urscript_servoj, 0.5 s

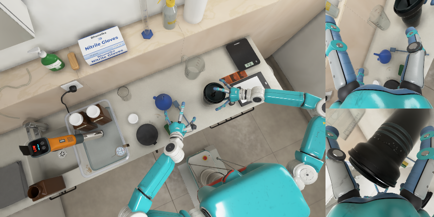R joints 97 69 -98 105 120 -11 -110, 569 -135 141, 49 72 -50, -83 56 0, 126, tips 0 -92 110, 92 0 111, 0 92 111, -92 0 111. L joints 125 76 -104 121 -105 31 -36, 523 142 274, 69 -49 -53, -59 -81 0, 126, tips 0 73 123, 96 0 109, 0 -73 123, -96 0 108. Torso joints 373. Camera 403 285 1150, 21 -9 -97, -40 -92 0
servoj([1.6940, 1.1982, -1.7150, 1.8291, 2.0897, -0.2001, -1.9123]) # right
rq_move(0) # right
set_thumb([0.000, -0.092, 0.110]) # right
set_index([0.092, 0.000, 0.111]) # right
set_middle([0.000, 0.092, 0.111]) # right
set_ring([-0.092, 0.000, 0.111]) # right
servoj([2.1770, 1.3235, -1.8097, 2.1067, -1.8378, 0.5445, -0.6307]) # left
rq_move(0) # left
set_thumb([0.000, 0.073, 0.123]) # left
set_index([0.096, 0.000, 0.109]) # left
set_middle([0.000, -0.073, 0.123]) # left
set_ring([-0.096, 0.000, 0.108]) # left
set_torso([0.373])

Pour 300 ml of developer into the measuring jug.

servoj([1.7050, 1.1489, -1.7400, 1.7941, 2.0784, -0.1759, -1.8917]) # right
set_index([0.092, 0.000, 0.110]) # right
set_middle([0.000, 0.092, 0.110]) # right
set_ring([-0.092, 0.000, 0.110]) # right
servoj([2.1794, 1.3246, -1.8092, 2.1055, -1.8323, 0.5451, -0.6351]) # left
set_thumb([0.000, 0.074, 0.122]) # left
set_middle([0.000, -0.073, 0.124]) # left
set_torso([0.372])
